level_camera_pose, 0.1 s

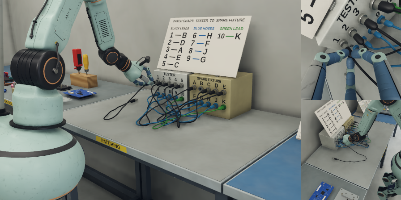R -14 300 1432, 64 59 50, -32 79 -52, 6, tips 0 -13 146, 9 4 143, -9 5 143. Base. Camera 415, -1 26 97, 100 4 0
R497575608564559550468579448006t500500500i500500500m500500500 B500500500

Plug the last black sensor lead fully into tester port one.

R499575610564559550468579448000t500507497i481492487m519492487
